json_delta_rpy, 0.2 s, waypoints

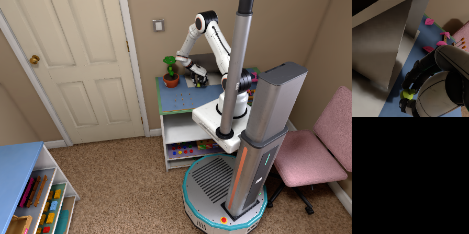R 583 -166 807, 0 1 -100, -42 -91 -1, 18, tips 22 47 176, 33 87 177, 8 87 177, -14 57 86, -30 57 78. Base. Camera -574 730 1766, 64 -37 -67, -53 -85 -4

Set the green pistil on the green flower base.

{"arm": {"position": {"x": 0.1, "y": 0.1, "z": 8.2}, "rotation": {"roll": 0.0, "pitch": 0.2, "yaw": -0.1}, "grip": 0.03, "thumb": {"thumb_x": 0.1, "thumb_y": 11.0, "thumb_z": -3.0}, "index": {"index_x": -0.6, "index_y": -4.8, "index_z": -1.1}, "middle": {"middle_x": -0.2, "middle_y": -5.4, "middle_z": -2.3}, "ring": {"ring_x": 0.0, "ring_y": 1.0, "ring_z": -4.0}, "little": {"little_x": -0.1, "little_y": 1.1, "little_z": -3.1}}, "base": {"forward": 0.1, "left": 0.0, "turn_left": 0.0}}
